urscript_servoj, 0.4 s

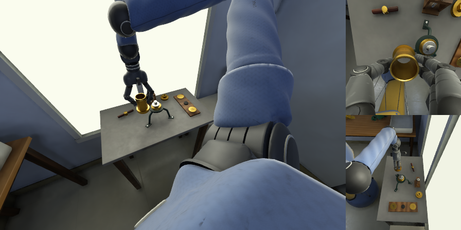R joints -39 128 48 129 -72 23 -93, 580 -323 206, 0 1 -100, -30 -96 -1, 49, tips 0 -36 176, 15 36 178, -15 35 178. Torso joints 548. Base. Camera 109 -67 606, 47 -52 -71, -74 -67 0
servoj([-0.6791, 2.2382, 0.8340, 2.2578, -1.2542, 0.3990, -1.6204])
rq_move(173)
set_thumb([0.000, -0.036, 0.176])
set_index([0.015, 0.036, 0.178])
set_middle([-0.015, 0.035, 0.178])
set_torso([0.548])
set_base([0.000, 0.000, 0.0000])

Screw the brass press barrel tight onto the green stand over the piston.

servoj([-0.5360, 2.1507, 0.6819, 2.1986, -1.3204, 0.4299, -2.3188])
rq_move(198)
set_thumb([0.000, -0.007, 0.166])
set_index([0.015, 0.013, 0.171])
set_middle([-0.015, 0.011, 0.171])
set_base([0.000, 0.000, -0.0002])
